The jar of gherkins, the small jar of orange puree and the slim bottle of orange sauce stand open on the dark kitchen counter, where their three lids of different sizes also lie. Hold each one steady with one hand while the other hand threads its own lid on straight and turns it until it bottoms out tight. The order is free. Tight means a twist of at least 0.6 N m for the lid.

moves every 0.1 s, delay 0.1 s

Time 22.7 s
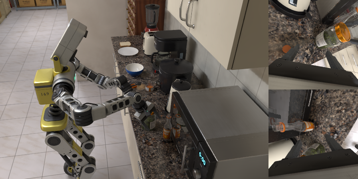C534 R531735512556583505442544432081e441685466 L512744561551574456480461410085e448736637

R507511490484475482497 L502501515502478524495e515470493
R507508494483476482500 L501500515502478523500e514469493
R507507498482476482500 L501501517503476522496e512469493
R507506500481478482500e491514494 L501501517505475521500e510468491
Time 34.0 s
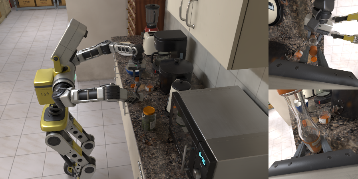C534 R507750611513548587599500485045e473680512 L507718608500600500402500522026e454680653

L500501500501554500500
L500501500501554500500
L500501500500555500500
L500501500500555500500
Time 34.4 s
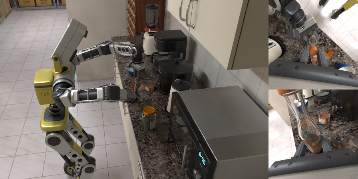C534 R508750610515548587599500483044e473681511 L507718608500600500456500590026e454681653

L500501500500548501500
L500500500500538500500
L500500499500523500500
hold
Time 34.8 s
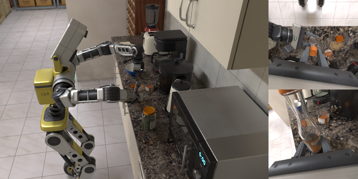C534 R508750610516548587598500482044e473681511 L507718608500600500514500599027e454682653

hold
hold
L500500500500503499518
hold
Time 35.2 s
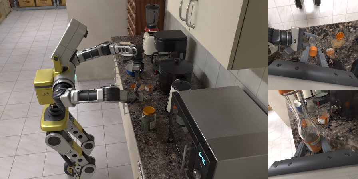C534 R508750610515547587598500482044e473681511 L507718608500600501517499599026e454682653

L500500500
hold
hold
hold
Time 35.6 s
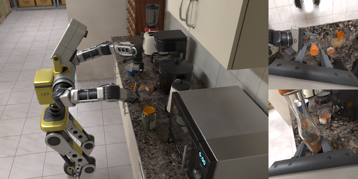C534 R507750611513548587599500485044e473680512 L507718608501600501519499598044e454682653

L500496501
L500490501
L499481499499499500500e497486496
L499474498498495499506e495479496
